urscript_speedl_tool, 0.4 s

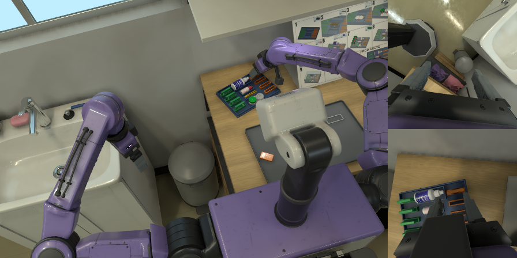R 130 959 922, -29 86 42, 86 5 50, 49. L -284 746 441, 0 100 0, -69 0 72, 93. Base. Camera 1827, -12 82 56, 99 14 0

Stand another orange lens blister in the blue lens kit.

speedl(in_tool([-0.200, -0.134, -0.118, 0.38, -0.95, 0.86]), a=5) # right
rq_move(108) # right
speedl(in_tool([0.000, 0.000, 0.000, 0.00, 0.00, 0.00]), a=5) # left
rq_move(3) # left
set_base([0.000, 0.000, 0.000])
